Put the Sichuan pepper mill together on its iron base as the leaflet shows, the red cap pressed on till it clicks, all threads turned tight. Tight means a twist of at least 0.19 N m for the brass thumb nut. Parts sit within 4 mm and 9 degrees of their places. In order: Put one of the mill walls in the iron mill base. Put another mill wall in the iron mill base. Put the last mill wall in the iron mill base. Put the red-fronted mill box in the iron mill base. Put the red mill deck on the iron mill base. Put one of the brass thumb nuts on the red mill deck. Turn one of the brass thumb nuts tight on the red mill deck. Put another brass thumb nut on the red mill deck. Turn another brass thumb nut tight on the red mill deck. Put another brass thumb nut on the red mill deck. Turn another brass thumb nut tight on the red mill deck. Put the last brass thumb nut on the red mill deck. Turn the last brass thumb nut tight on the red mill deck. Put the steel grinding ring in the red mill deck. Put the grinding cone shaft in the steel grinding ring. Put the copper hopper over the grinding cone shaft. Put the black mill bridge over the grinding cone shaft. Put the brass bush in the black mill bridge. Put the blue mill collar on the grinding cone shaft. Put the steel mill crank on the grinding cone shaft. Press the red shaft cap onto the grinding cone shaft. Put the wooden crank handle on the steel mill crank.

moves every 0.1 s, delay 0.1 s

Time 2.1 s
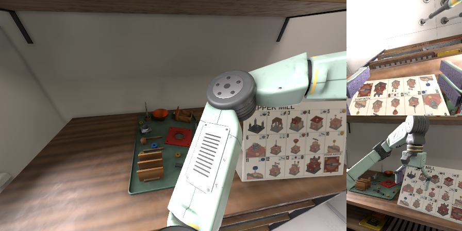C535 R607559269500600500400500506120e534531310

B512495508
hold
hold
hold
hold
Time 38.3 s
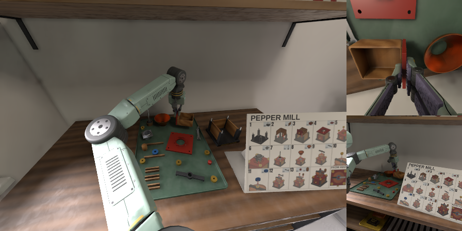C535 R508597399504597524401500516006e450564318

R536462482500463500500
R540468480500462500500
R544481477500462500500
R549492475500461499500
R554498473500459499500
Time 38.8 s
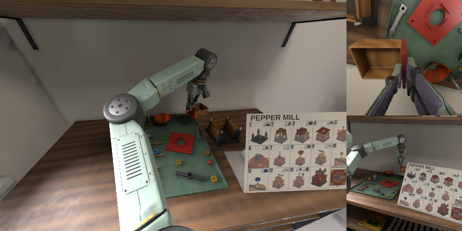C535 R528580389487597521413500450006e468548323

R556499471500458500500
R557500470500457500500
R557500471501457500500
R554501472501460499500
R550501474501463499500e547495497
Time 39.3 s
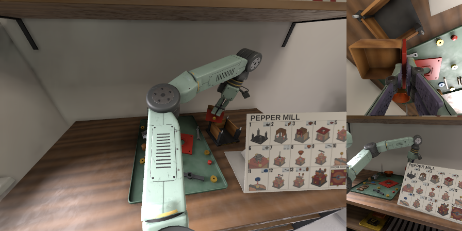C535 R558580374476597506475500403006e497544327

R540503479500469500500e538495495
R528504486500478500500
R513504493500489499500
hold
R500500500
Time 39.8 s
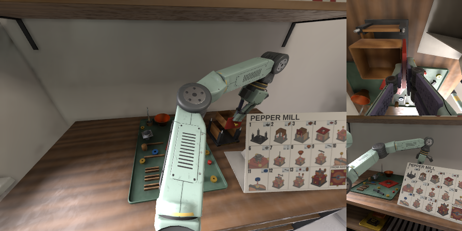C535 R577581364475597494523500403006e514543326

hold
hold
R500501500
R501503500
R501505500
R501505499
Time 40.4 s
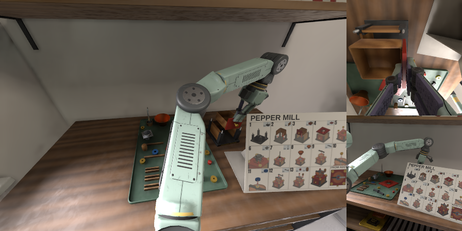C535 R577582364476597494523500403006e514543327

R500505499
R500504500
R500504500
R500504500
R500505500
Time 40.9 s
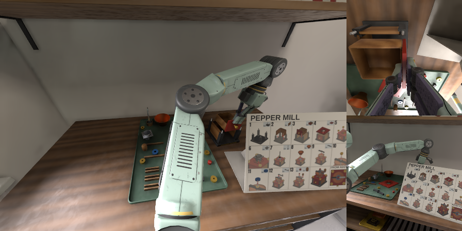C535 R577585364476597494523500403006e513544327

R500505500
R500504500
R500504500
R500504500
R500504500
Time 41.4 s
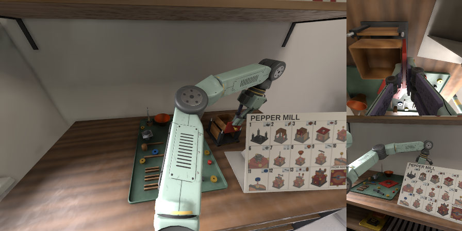C535 R577587364476597494523500403006e513545328

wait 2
R500500500
hold
R500501501
R500507500
R500514500
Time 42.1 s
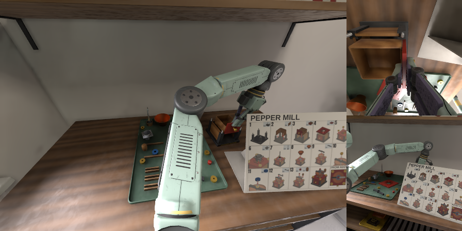C535 R577589364476597494523500403006e512546328

R500521500
R500526500
R500526500
R500522500
R500515500
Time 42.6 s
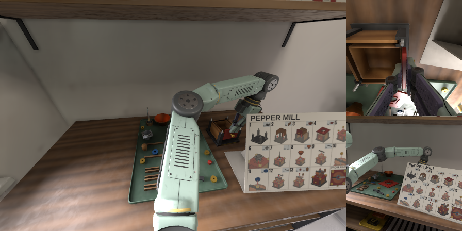C535 R577600364476597494523500403006e510551330

R500509500
R500504500
hold
hold
R500500500500500501516
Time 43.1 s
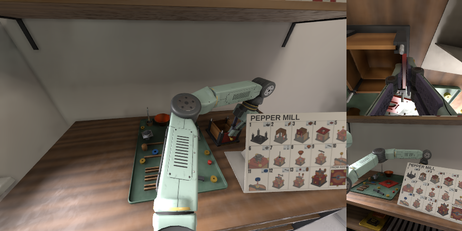C535 R577605364476597494523500403006e509553331

hold
hold
hold
hold
hold
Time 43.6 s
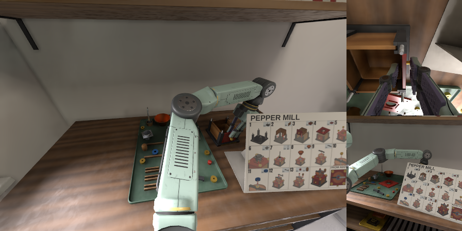C535 R577605364475597494523500403022e510553331

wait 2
R500487500
R500472500
R500462500
R500459500
R500457500
